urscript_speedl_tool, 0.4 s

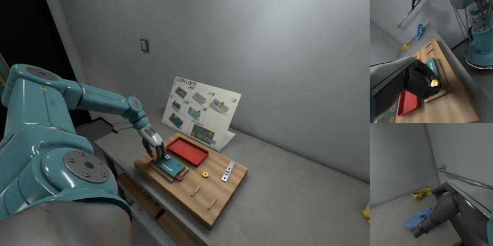R 443 344 -104, -16 53 83, 97 -6 22, 96, tips 15 -12 123, 21 106 124, 4 106 125. L -124 484 476, 0 100 0, -88 0 48, 17, tips 15 -32 123, 24 -64 125, 6 -63 125. Base. Head 55 34. Camera 570, 0 55 83, 100 0 0

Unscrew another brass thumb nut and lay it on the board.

speedl(in_tool([0.000, 0.000, 0.000, 0.00, 0.00, 0.00]), a=5) # right
rq_move(0) # right
set_thumb([0.000, 0.000, 0.000]) # right
set_index([0.000, 0.000, 0.000]) # right
set_middle([0.000, 0.000, 0.000]) # right
speedl(in_tool([-0.001, -0.003, -0.003, 0.00, 0.00, 1.20]), a=5) # left
rq_move(197) # left
set_thumb([-0.001, 0.026, 0.007]) # left
set_index([0.003, -0.018, 0.004]) # left
set_middle([0.000, -0.015, 0.004]) # left
set_base([0.000, 0.000, 0.000])
set_head([0.00, 0.00])
